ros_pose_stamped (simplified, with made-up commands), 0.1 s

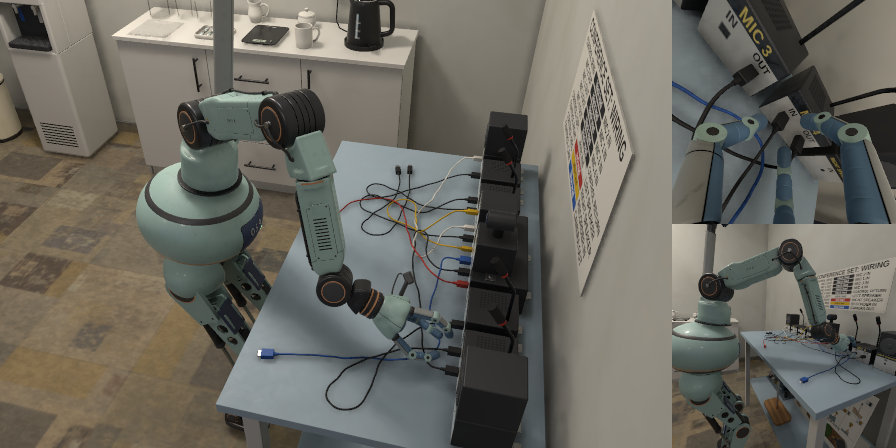R 602 -314 65, 90 0 -43, 20 -88 42, 44, tips 0 -30 147, 26 15 147, -26 15 147. Base. Camera 596 -1158 1027, -20 76 -62, 97 25 0
pose: {position: {x: 0.6018, y: -0.3143, z: 0.0646}, orientation: {x: 0.822, y: 0.204, z: 0.516, w: 0.128}}
gripper: {position: 0.0438}
thumb: {thumb_x: 0.0000, thumb_y: -0.0300, thumb_z: 0.1466}
index: {index_x: 0.0258, index_y: 0.0150, index_z: 0.1468}
middle: {middle_x: -0.0257, middle_y: 0.0152, middle_z: 0.1467}
base: {forward: 0.0000, left: 0.0000, turn_left: 0.000}

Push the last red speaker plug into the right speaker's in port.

pose: {position: {x: 0.5812, y: -0.3084, z: 0.0736}, orientation: {x: 0.813, y: 0.236, z: 0.521, w: 0.108}}
gripper: {position: 0.0454}
thumb: {thumb_x: 0.0000, thumb_y: -0.0306, thumb_z: 0.1466}
index: {index_x: 0.0266, index_y: 0.0154, index_z: 0.1468}
middle: {middle_x: -0.0265, middle_y: 0.0159, middle_z: 0.1470}
